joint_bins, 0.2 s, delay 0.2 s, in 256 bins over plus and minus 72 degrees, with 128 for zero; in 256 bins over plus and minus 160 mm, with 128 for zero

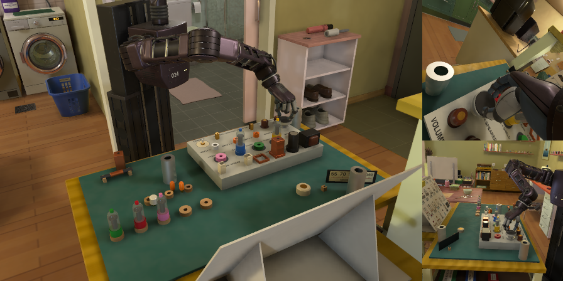R joints 105 7 -116 96 64 -68 103, 532 65 108, 0 0 -100, 100 -7 0, 28, tips 13 20 104, 20 61 105, 5 60 105, -8 34 55, -18 33 49. Torso joints 610. Base. Camera 965 -994 640, -51 71 -49, 83 56 -4

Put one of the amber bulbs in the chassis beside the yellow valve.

137 136 126 137 133 129 127 107 128 128 128 128 128 128 128 128 128 128 128 128 128 128 128 129 128 128 128
